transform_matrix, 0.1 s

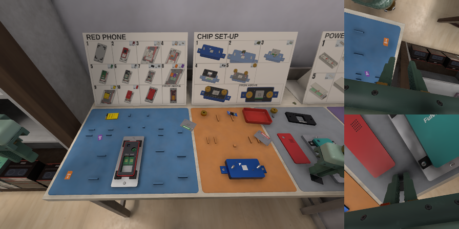R 333 -453 13, 6 -2 -100, -35 -94 0, 10. L 330 378 117, -1 0 -100, -2 100 0, 28. Base. Head 0 48. Camera 174 0 450, 67 0 -74, 0 -100 0
right matrix: 0.936 -0.346 0.062 0.333 -0.345 -0.938 -0.018 -0.453 0.065 -0.004 -0.998 0.013; gripper: 0.010
left matrix: -1.000 -0.020 -0.007 0.330 -0.020 1.000 -0.003 0.378 0.007 -0.003 -1.000 0.117; gripper: 0.028
base: 0.000 0.000 0.000
head: 0.002 0.832

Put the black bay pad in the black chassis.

right matrix: 0.962 -0.265 0.065 0.330 -0.265 -0.964 -0.010 -0.450 0.065 -0.008 -0.998 0.011
left matrix: -1.000 -0.020 -0.007 0.331 -0.020 1.000 -0.003 0.378 0.007 -0.003 -1.000 0.117
